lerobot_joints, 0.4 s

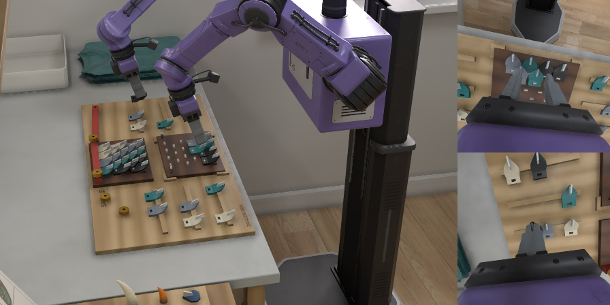R joints 130 22 20 82 -6 -85 41, 519 -272 80, -28 0 -96, 0 100 0, 3. L joints 135 -8 37 96 6 -68 61, 397 -9 72, -29 1 -96, 1 100 0, 46. Torso joints 681. Base. Camera 707 1709 1044, -19 -84 -51, -98 22 0
{"right_j1.pos": 129.5, "right_j2.pos": 22.1, "right_j3.pos": 19.7, "right_j4.pos": 82.5, "right_j5.pos": -6.0, "right_j6.pos": -85.1, "right_j7.pos": 40.9, "right_grip.pos": 3, "left_j1.pos": 135.3, "left_j2.pos": -7.9, "left_j3.pos": 36.6, "left_j4.pos": 95.5, "left_j5.pos": 6.2, "left_j6.pos": -68.3, "left_j7.pos": 60.8, "left_grip.pos": 48, "t1.pos": 681.0, "forward.pos": 0.0, "left.pos": 0.0, "turn_left.pos": 0.0}

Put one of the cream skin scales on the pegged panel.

{"right_j1.pos": 132.8, "right_j2.pos": 14.9, "right_j3.pos": 25.3, "right_j4.pos": 92.2, "right_j5.pos": -4.6, "right_j6.pos": -79.0, "right_j7.pos": 50.0, "right_grip.pos": 0, "left_j1.pos": 140.2, "left_j2.pos": 3.2, "left_j3.pos": 29.6, "left_j4.pos": 107.2, "left_j5.pos": 0.7, "left_j6.pos": -65.0, "left_j7.pos": 53.5, "left_grip.pos": 48, "t1.pos": 680.6, "forward.pos": 0.0, "left.pos": 0.0, "turn_left.pos": 0.0}
